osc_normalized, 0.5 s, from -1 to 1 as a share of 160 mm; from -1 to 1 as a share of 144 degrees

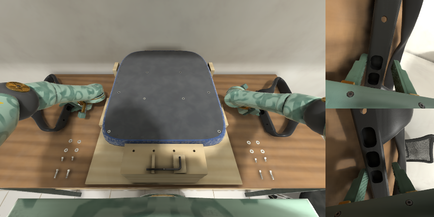R 511 -495 839, -1 -87 -49, 0 -49 87, 46. L 535 484 836, -1 87 -50, -2 50 87, 46. Base. Head 0 54. Camera 132 0 1387, 58 0 -81, 0 -100 0

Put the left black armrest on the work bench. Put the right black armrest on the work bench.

[0.001, -0.047, -0.011, 0.121, 0.001, 0.000, 0.05, -0.004, 0.040, -0.004, -0.119, 0.000, 0.000, 0.04, 0.000, 0.000, 0.000, 0.000, 0.000]
